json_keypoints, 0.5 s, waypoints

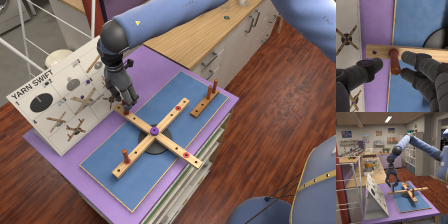R 881 103 142, -2 1 -100, -99 10 2, 29, tips 0 -26 177, 15 24 178, -15 26 178. Camera 408 523 908, 31 -50 -81, -85 -53 0
{"arm": {"points": [883.0, 102.1, 262.2, 904.9, 100.5, 141.8, 856.5, 105.2, 142.7], "thumb": [0.0, -26.3, 177.0], "index": [15.2, 24.2, 178.4], "middle": [-15.2, 25.5, 178.4]}}

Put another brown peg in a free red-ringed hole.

{"arm": {"points": [872.9, 90.2, 299.2, 895.3, 88.5, 178.7, 846.1, 93.4, 179.7], "thumb": [0.0, -26.4, 176.9], "index": [15.2, 24.6, 178.5], "middle": [-15.2, 25.4, 178.5]}}
